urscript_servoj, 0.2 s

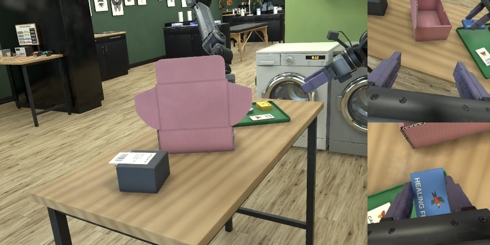R joints -9 58 -48 107 -7 -30 -128, 320 -275 83, 44 21 -87, 42 -91 -1, 57. L joints 43 49 -83 96 -20 11 -142, 440 76 207, 19 -82 -54, -98 -19 -4, 94. Torso joints 645. Base. Camera 1542 353 460, -79 -53 -30, -53 84 -9
servoj([-0.1551, 1.0181, -0.8366, 1.8629, -0.1190, -0.5313, -2.2377]) # right
rq_move(101) # right
servoj([0.7429, 0.8612, -1.4566, 1.6681, -0.3466, 0.1918, -2.4870]) # left
rq_move(0) # left
set_torso([0.645])
set_base([0.000, 0.000, 0.0000])

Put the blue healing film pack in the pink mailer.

servoj([-0.1271, 0.9760, -0.7412, 1.9058, -0.2243, -0.7225, -2.0311]) # right
rq_move(123) # right
